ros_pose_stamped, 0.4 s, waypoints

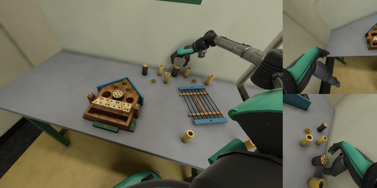R 561 -569 103, 16 -14 -98, 79 60 5, 57, tips 15 11 124, 24 83 125, 6 83 125, -10 40 66, -22 39 59. L 409 331 397, 0 0 -100, -99 16 0, 96, tips 15 12 123, 21 -106 124, 4 -106 125, -13 -107 122, -28 -104 102. Base. Head -28 43. Camera 114 -39 503, 58 -34 -74, -46 -88 5
right_pose: {position: {x: 0.5610, y: -0.5693, z: 0.1026}, orientation: {x: 0.444, y: 0.890, z: -0.026, w: 0.104}}
right_gripper: {position: 0.0572}
right_thumb: {thumb_x: 0.0149, thumb_y: 0.0108, thumb_z: 0.1244}
right_index: {index_x: 0.0236, index_y: 0.0831, index_z: 0.1254}
right_middle: {middle_x: 0.0062, middle_y: 0.0829, middle_z: 0.1252}
right_ring: {ring_x: -0.0099, ring_y: 0.0403, ring_z: 0.0657}
right_little: {little_x: -0.0216, little_y: 0.0395, little_z: 0.0592}
left_pose: {position: {x: 0.4095, y: 0.3306, z: 0.3965}, orientation: {x: -0.647, y: 0.762, z: -0.001, w: 0.001}}
left_gripper: {position: 0.0960}
left_thumb: {thumb_x: 0.0151, thumb_y: 0.0120, thumb_z: 0.1231}
left_index: {index_x: 0.0211, index_y: -0.1057, index_z: 0.1242}
left_middle: {middle_x: 0.0040, middle_y: -0.1062, middle_z: 0.1253}
left_ring: {ring_x: -0.0125, ring_y: -0.1069, ring_z: 0.1215}
left_little: {little_x: -0.0281, little_y: -0.1044, little_z: 0.1022}
base: {forward: 0.0000, left: 0.0000, turn_left: 0.000}
head: {pan: -0.486, tilt: 0.750}

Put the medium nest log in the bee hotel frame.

right_pose: {position: {x: 0.5604, y: -0.5670, z: 0.0715}, orientation: {x: 0.443, y: 0.890, z: -0.029, w: 0.103}}
right_gripper: {position: 0.0478}
right_thumb: {thumb_x: 0.0150, thumb_y: 0.0172, thumb_z: 0.1244}
right_index: {index_x: 0.0236, index_y: 0.0792, index_z: 0.1254}
right_middle: {middle_x: 0.0062, middle_y: 0.0791, middle_z: 0.1252}
right_ring: {ring_x: -0.0099, ring_y: 0.0403, ring_z: 0.0664}
right_little: {little_x: -0.0214, little_y: 0.0395, little_z: 0.0589}
base: {forward: 0.0000, left: -0.0001, turn_left: 0.000}
